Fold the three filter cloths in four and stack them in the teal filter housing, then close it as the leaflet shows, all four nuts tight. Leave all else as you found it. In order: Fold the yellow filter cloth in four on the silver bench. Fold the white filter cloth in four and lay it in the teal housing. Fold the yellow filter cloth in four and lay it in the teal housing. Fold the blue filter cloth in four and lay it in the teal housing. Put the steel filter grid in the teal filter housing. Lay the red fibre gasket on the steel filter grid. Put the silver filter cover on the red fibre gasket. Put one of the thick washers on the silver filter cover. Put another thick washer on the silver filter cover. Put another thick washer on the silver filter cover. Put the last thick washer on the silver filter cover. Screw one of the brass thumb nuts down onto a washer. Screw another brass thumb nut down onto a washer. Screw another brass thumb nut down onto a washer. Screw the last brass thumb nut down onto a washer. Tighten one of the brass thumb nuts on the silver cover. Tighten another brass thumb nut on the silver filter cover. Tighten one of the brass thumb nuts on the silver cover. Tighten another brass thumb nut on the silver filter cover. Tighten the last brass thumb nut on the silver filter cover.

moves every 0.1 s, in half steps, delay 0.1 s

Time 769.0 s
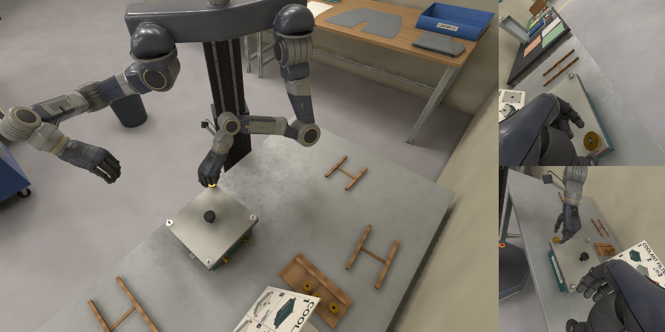C550 R382650375499600500600501494040t515519624i521574626m504574625r487575622l472576609e359627443 L454694398500600500567500575026t515481624i515425625m506456574r490460566l479461560e544670432

L500516504
L502516502
L502516502
L504512502
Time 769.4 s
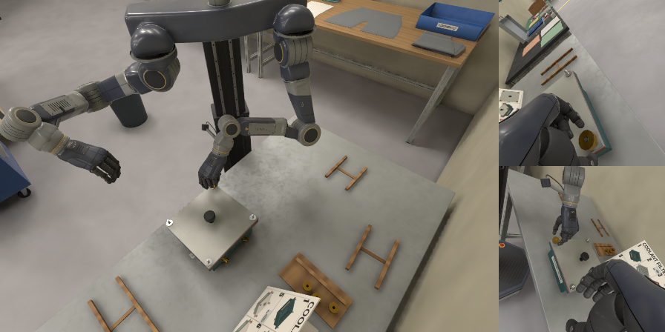C550 R382650375499600500600501494040t515519624i521574626m504574625r487575622l472576609e359627443 L454697398500600500567500574026t515481624i515425625m506456574r490460566l479461560e545670433

L502508502
hold
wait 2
Lt500495500i500505500
hold
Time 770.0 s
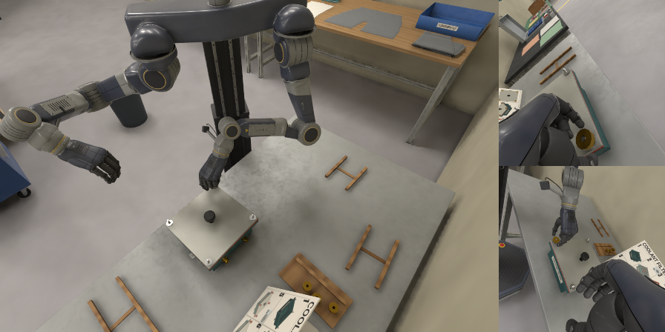C550 R382650376499600500600501494040t515519624i521574626m504574625r487575622l472576609e359627443 L454699398500600500567500574026t515481624i515425625m506456574r490460566l479461560e545671434

Lt500495500i500505500
Lt500496500i500505500
Lt500497500i500505500
Lt500497500i500505500
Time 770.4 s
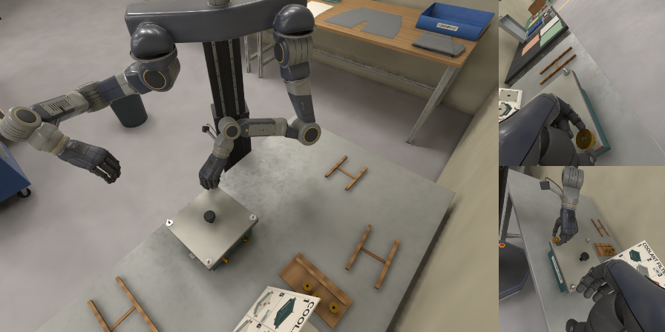C550 R382650376499600500600501494040t515519624i521574626m504574625r487575622l472576609e359627443 L454699398500600500567500574017t515476624i515430625m506456574r490460566l479461560e545671434

Lt500496500i500499500
Lt500496500i500499500
L504500504t500501500i500502500
Lt501485496i502519495m500500498r500500498l500500498
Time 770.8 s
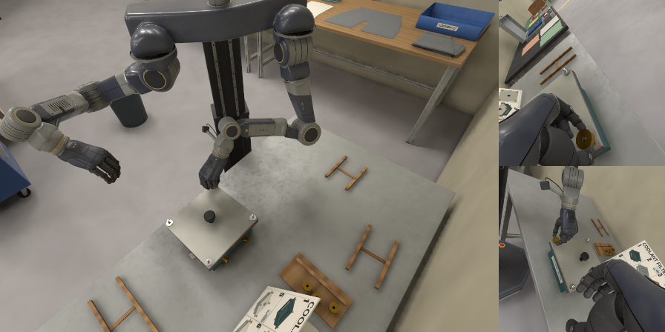C550 R382650375499600500600501494040t515519624i521574626m504574625r487575622l472576609e359627443 L454699398500600500567500574014t515472624i515431626m506456574r490460566l479461560e545671434

Lt503469487i506534486m500500497r500500497
Lt505459479i509544476m500500497r500500497l501500497
Li509542477m500500497r500500497
Lt505459479i509543477m500500497r500500497l501499497
